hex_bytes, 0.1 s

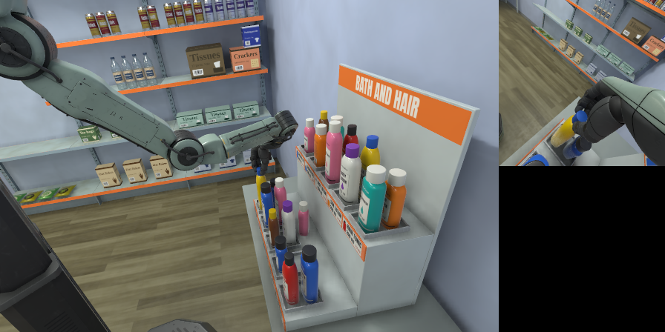R -20 554 913, -13 99 -6, -44 0 90, 17, tips 20 38 148, 31 75 150, 8 75 150, -13 49 73. Base. Camera 748, -6 50 86, 99 12 0

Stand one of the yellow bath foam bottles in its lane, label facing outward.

8217FF76A80780482EF9C8008008008008008008008008008008087EC800800800
